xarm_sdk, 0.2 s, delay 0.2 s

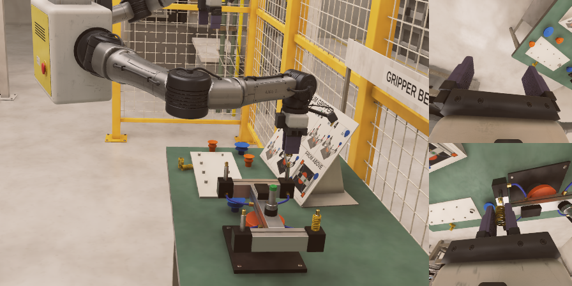R 451 -571 224, 0 0 -100, -34 -94 0, 19. L 596 245 429, 0 0 -100, 0 -100 0, 94. Camera -401 -1733 740, 44 83 -34, 89 -45 6
right.set_servo_cartesian([451.5, -570.6, 224.0, 180.0, 0.2, -20.1])
right.set_gripper_position(170)
left.set_servo_cartesian([596.2, 245.1, 428.7, 180.0, 0.0, 0.0])
left.set_gripper_position(850)

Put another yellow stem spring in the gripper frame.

right.set_servo_cartesian([451.3, -570.5, 219.7, 180.0, 0.2, -20.1])
right.set_gripper_position(0)
left.set_servo_cartesian([596.3, 244.9, 428.7, 180.0, 0.0, 0.1])
